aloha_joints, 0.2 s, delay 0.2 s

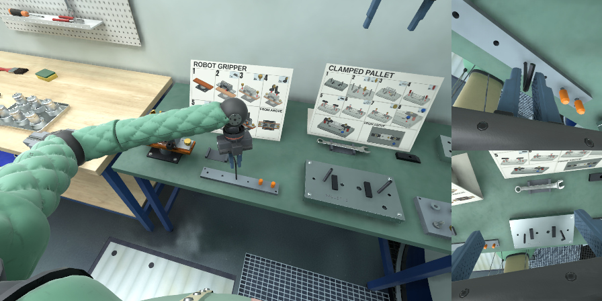R joints 99 49 -82 87 -85 105 -141, 860 -351 1328, 0 0 -100, 0 -100 0, 110. L joints 55 36 -72 116 73 -96 95, 596 43 943, -17 -9 -98, 34 -94 2, 15. Torso joints 801. Base. Head 8 49. Camera 142 9 1556, 64 10 -76, 15 -99 0
[0.956, 0.626, -1.254, 2.033, 1.282, -1.679, 1.658, 0.14, 1.720, 0.851, -1.425, 1.519, -1.490, 1.827, -2.457, 1.00, 0.801, 0.000, 0.000, 0.000, 0.148, 0.861]

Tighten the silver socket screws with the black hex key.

[0.964, 0.626, -1.248, 2.037, 1.293, -1.688, 1.661, 0.00, 1.720, 0.851, -1.425, 1.519, -1.490, 1.827, -2.457, 1.00, 0.801, 0.000, 0.000, 0.000, 0.148, 0.860]
